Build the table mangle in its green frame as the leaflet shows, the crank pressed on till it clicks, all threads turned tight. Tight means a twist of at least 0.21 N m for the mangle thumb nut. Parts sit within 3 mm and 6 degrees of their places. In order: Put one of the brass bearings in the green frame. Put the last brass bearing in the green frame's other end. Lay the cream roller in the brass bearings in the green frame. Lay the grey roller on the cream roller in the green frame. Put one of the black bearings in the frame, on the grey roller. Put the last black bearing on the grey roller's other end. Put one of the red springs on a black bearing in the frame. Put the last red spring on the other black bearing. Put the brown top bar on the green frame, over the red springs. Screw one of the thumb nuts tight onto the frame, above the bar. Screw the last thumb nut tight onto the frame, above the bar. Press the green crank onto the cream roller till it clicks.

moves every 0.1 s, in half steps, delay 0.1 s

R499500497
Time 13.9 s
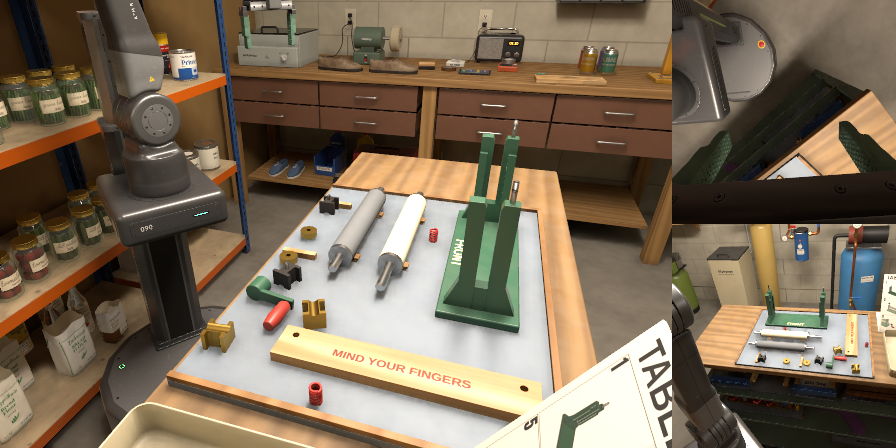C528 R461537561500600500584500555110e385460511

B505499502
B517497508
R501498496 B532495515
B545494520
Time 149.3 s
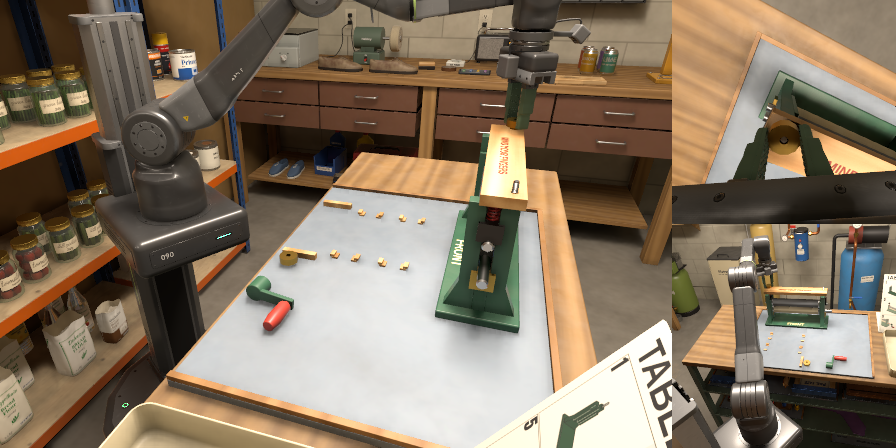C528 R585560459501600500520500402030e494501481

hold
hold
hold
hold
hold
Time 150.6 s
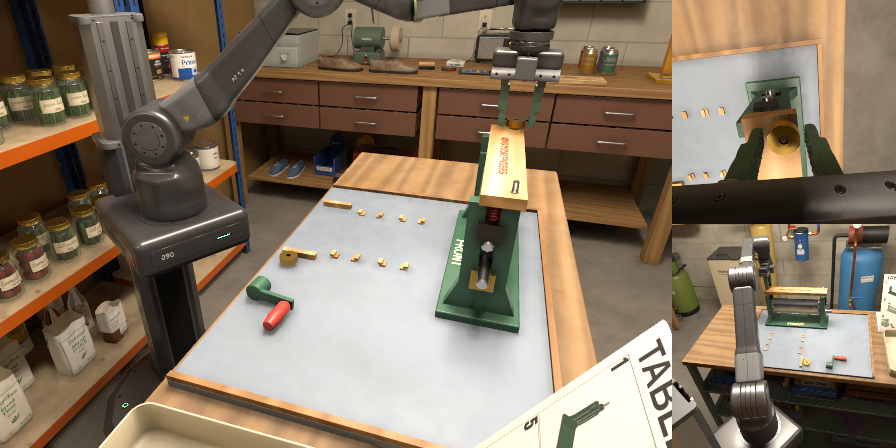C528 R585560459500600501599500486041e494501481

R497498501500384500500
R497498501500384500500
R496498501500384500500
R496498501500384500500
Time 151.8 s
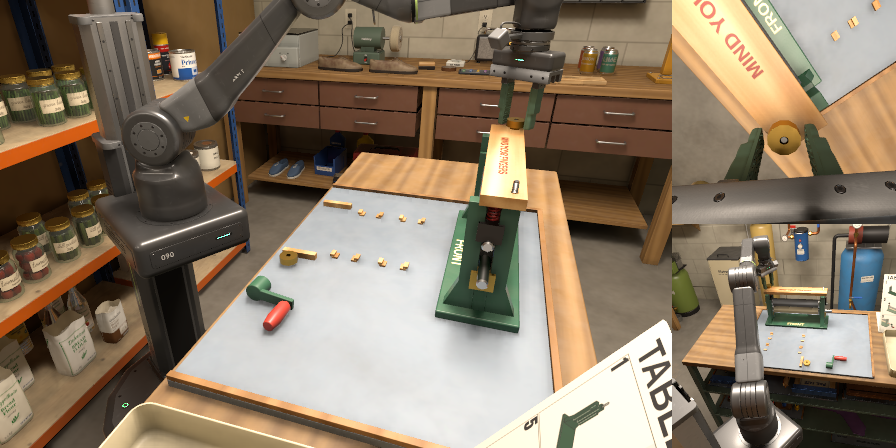C528 R585560459499600500423500563041e495502481

R498498499501476498500
R497498501500496500500
hold
hold
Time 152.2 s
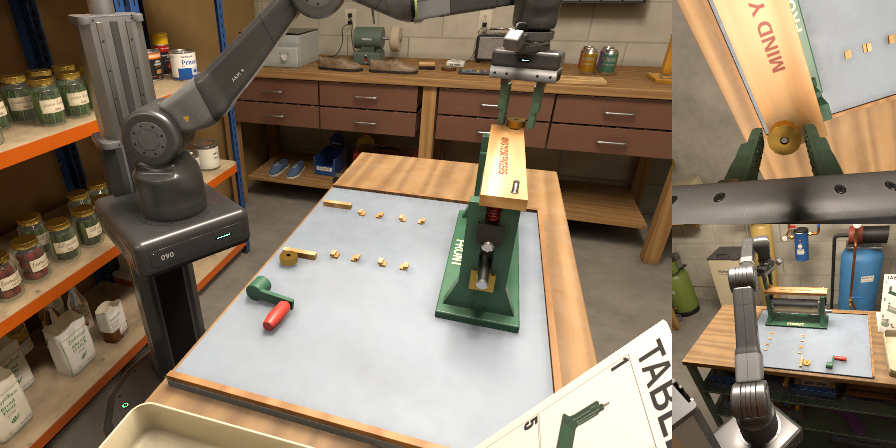C528 R585560459500600500416500555041e495502481

R496498499500500500484
hold
hold
hold
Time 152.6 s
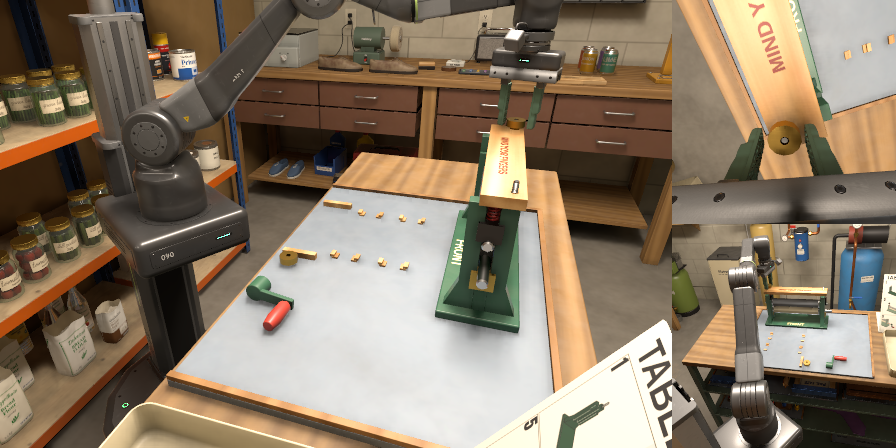C528 R585560459499600500416500555041e495502481

hold
hold
R497496501500508500500
R497496501500548500494
R497496501500590500500
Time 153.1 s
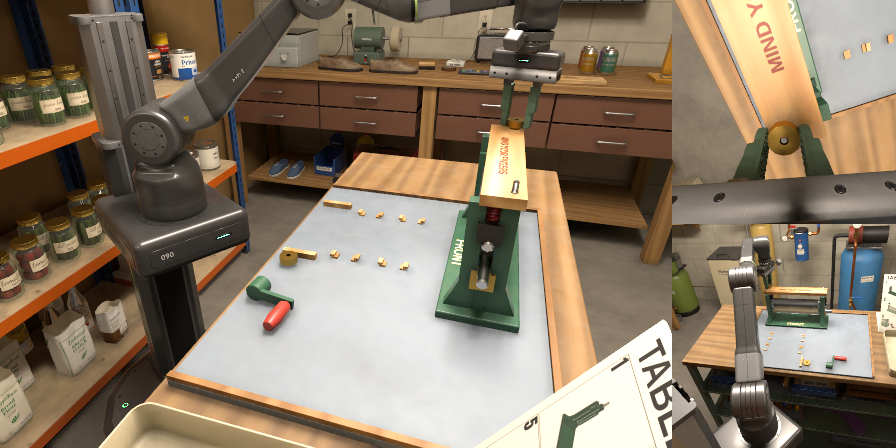C528 R585560459499600500418499557030e495502481

R497496501500610500500
R498496499500614500500
R498496499498616499500
R498496499498616499500
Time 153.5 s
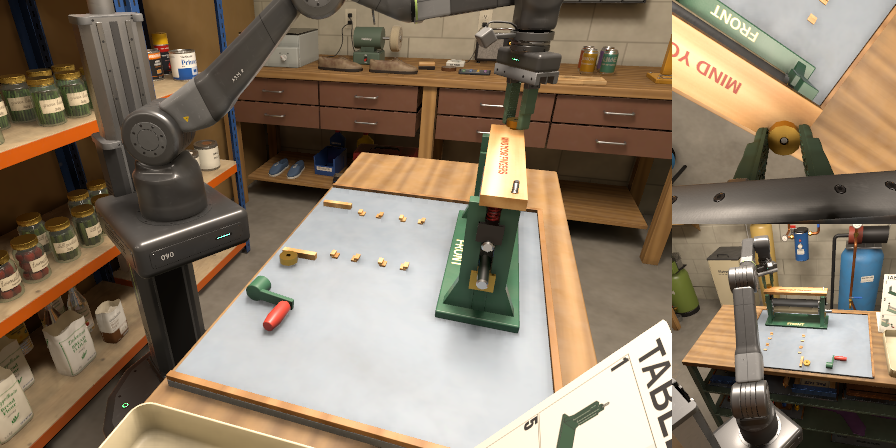C528 R585560459499600500478499598030e495502481

R498496499500614500500
R498496499500614500500
R498496499498614499500
R498496499498614499500
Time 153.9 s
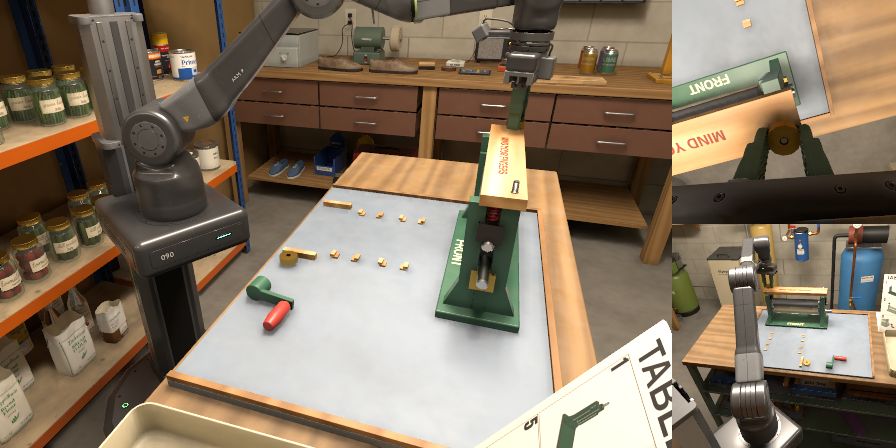C528 R585560459500600501560500580030e495502481

R498496499500614500500
R498496499500614500500
R496496499499616502500
R496496499499608502500
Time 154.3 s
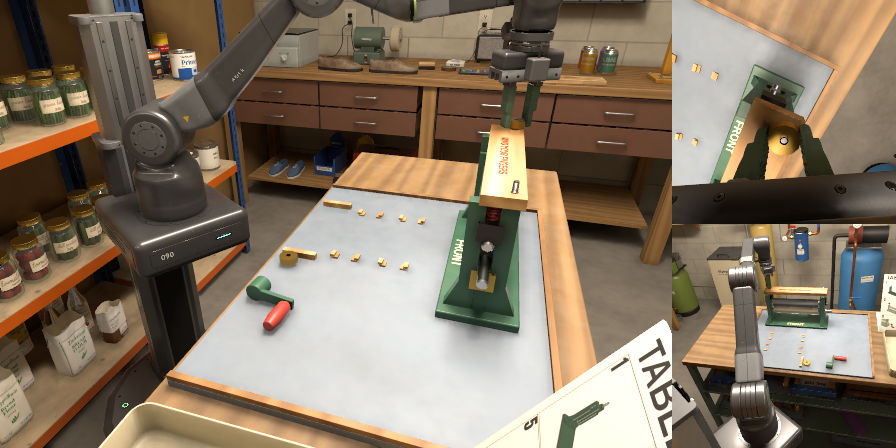C528 R585560459500600501600500508030e494501481

R496496499500566500500
R496496499500524500500
hold
hold
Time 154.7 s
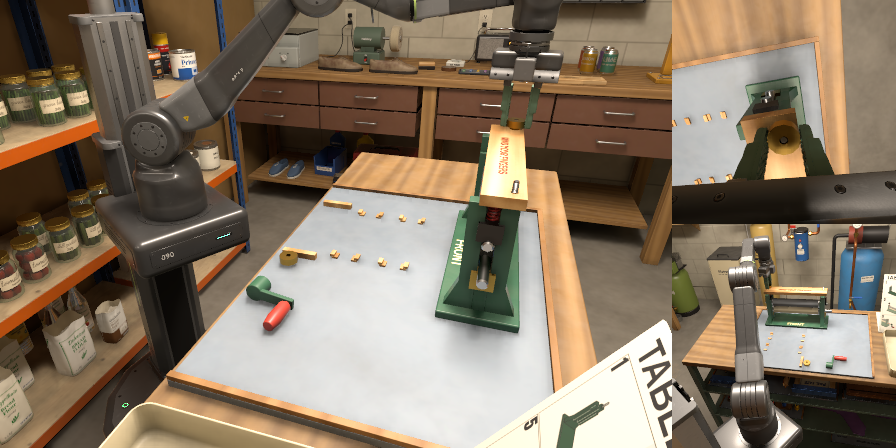C528 R585560459500600501591500459031e494501481

hold
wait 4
R498496499498532499500
R498496499498556499500
R497496501500544500500
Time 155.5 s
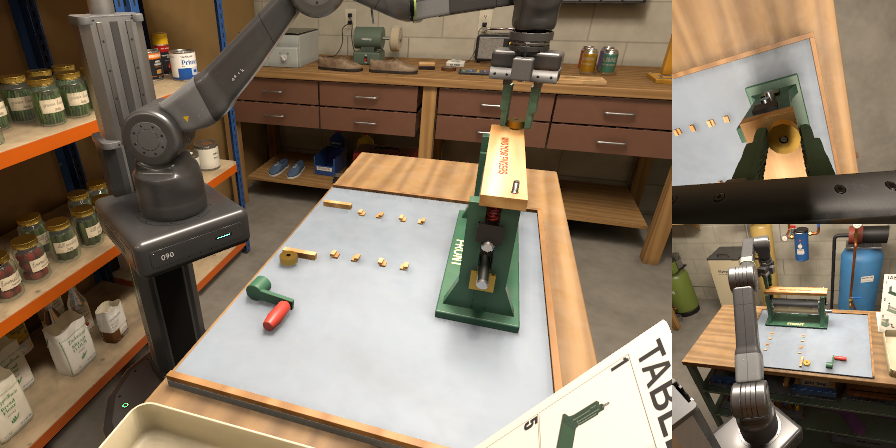C528 R585560459500600500581500442033e494501481

hold
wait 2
R498496499500502500514
hold
hold
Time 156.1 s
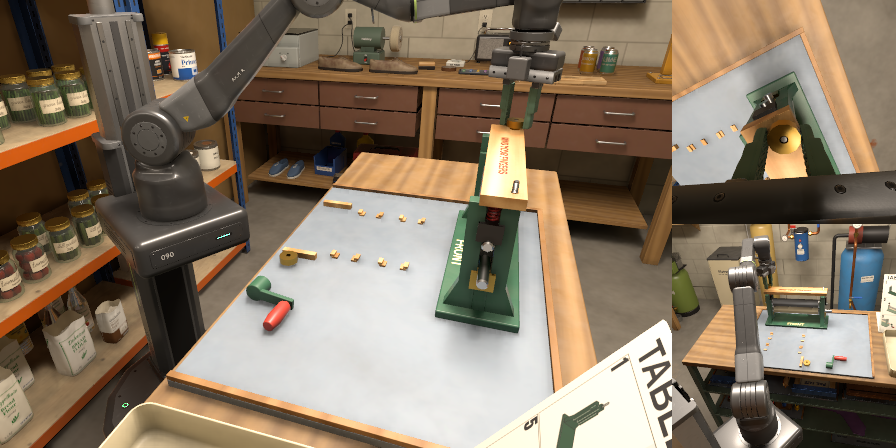C528 R585560459500600500577500436032e494501481

hold
R495488502
R495468502
R482450498501490498500
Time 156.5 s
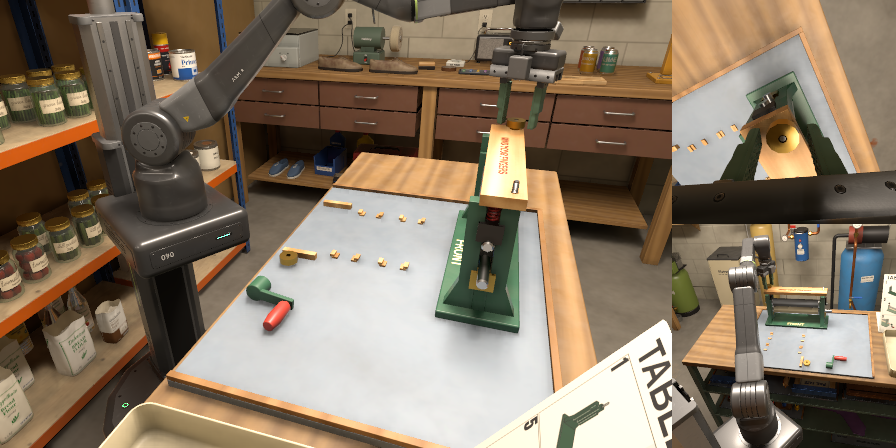C528 R585559459500600500576500435046e495502481

R454446492500472500500
R426460487500448500500
R412490479500426500500
R408516473500414500500
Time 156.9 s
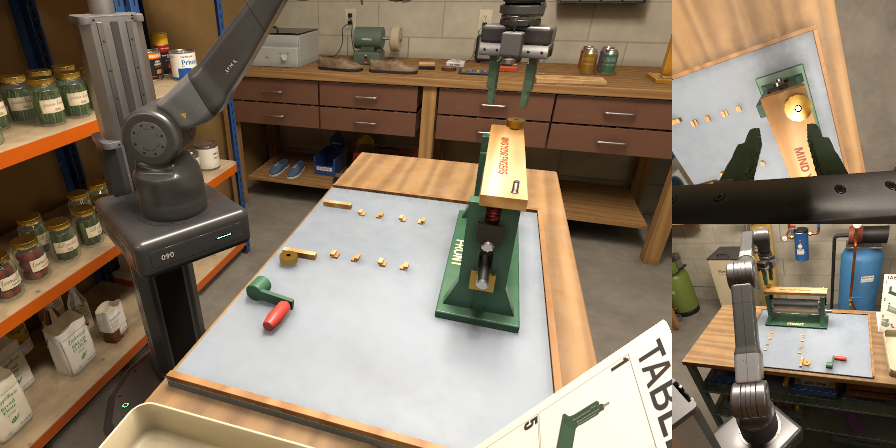C528 R576549457500600500588500453046e486492480

R408530472500412500500
R409532474500412500500
R410530472500412500500
R412530473500412500500
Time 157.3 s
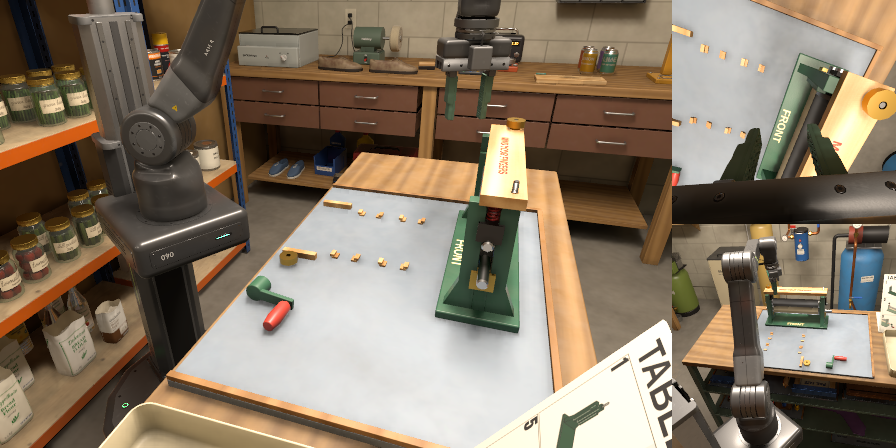C528 R555556451500600500597500525046e466476478

R412530473500412500500
R412530473500412500500
R414530474500414500500
R416530474499414502500
